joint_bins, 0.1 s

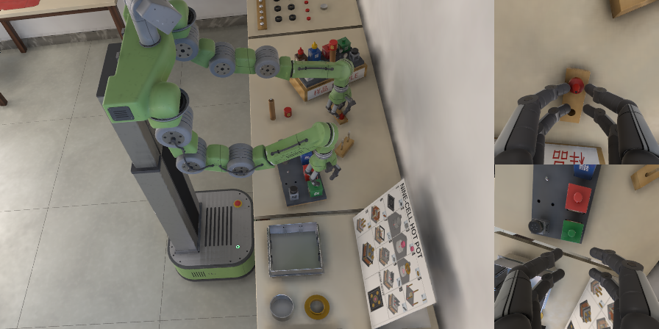R joints 0 6 53 59 106 164 84, 552 -198 169, 0 0 -100, 93 37 0, 40, tips 19 -28 146, 18 28 147, -18 28 146, -18 -28 146. L joints 2 48 17 15 29 -96 57, 670 220 40, 0 0 -100, -87 -50 0, 21, tips 19 19 146, 18 -18 146, -18 -17 147, -18 18 146. Torso joints 744. Base. Camera 424 -1126 1612, -9 57 -82, 99 -1 -11

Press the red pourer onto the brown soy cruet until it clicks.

128 128 128 128 128 128 128 81 128 128 128 128 128 128 128 128 128 128 128 128 128 128 128 128 128 128 128 26 128 127 128 128 129 128 128 130 128 128 127 128 128 128 128 128
